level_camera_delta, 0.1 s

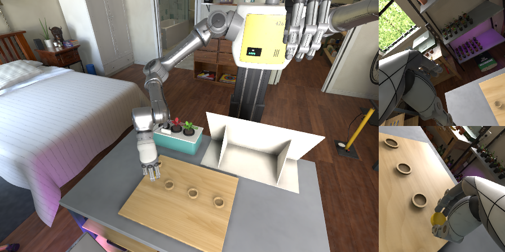R -139 622 513, 0 100 0, 23 0 -97, 24, tips 15 29 134, 26 68 135, 7 70 135, -11 44 67. L 217 108 443, 0 100 0, 21 0 98, 104, tips 9 10 133, 25 -112 135, 6 -113 135, -11 -113 131. Base. Camera 681, 0 60 80, 100 0 0

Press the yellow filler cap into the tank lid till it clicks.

R499447510500500500485t502523493i498488496m499489496r500500497 L500500500500500500500 B500500500
